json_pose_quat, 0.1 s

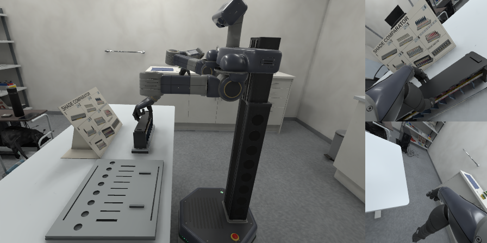R 222 -672 265, 0 0 -100, 77 -64 0, 96, tips 15 -12 123, 21 106 124, 4 106 125, -13 107 122, -28 104 102. L 474 -77 131, 0 1 -100, -100 0 0, 43, tips 16 -17 124, 24 -74 125, 6 -75 125, -10 -43 56, -22 -42 51. Base. Camera 288 955 550, -3 -92 -38, -100 2 4
{"right": {"position": [0.222, -0.672, 0.265], "rotation": [0.000, 0.907, 0.422, 0.001], "gripper": 0.096, "thumb": [0.015, -0.012, 0.123], "index": [0.021, 0.106, 0.124], "middle": [0.004, 0.106, 0.125], "ring": [-0.013, 0.107, 0.122], "little": [-0.028, 0.104, 0.102]}, "left": {"position": [0.474, -0.077, 0.131], "rotation": [0.004, -0.708, 0.706, 0.003], "gripper": 0.043, "thumb": [0.016, -0.017, 0.124], "index": [0.024, -0.074, 0.125], "middle": [0.006, -0.075, 0.125], "ring": [-0.010, -0.043, 0.056], "little": [-0.022, -0.042, 0.051]}, "base": [0.000, 0.000, 0.000]}

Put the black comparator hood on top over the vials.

{"left": {"position": [0.474, -0.078, 0.127], "rotation": [0.003, -0.708, 0.706, 0.003], "gripper": 0.028, "thumb": [0.018, -0.038, 0.120], "index": [0.022, -0.063, 0.123], "middle": [0.006, -0.064, 0.122]}}
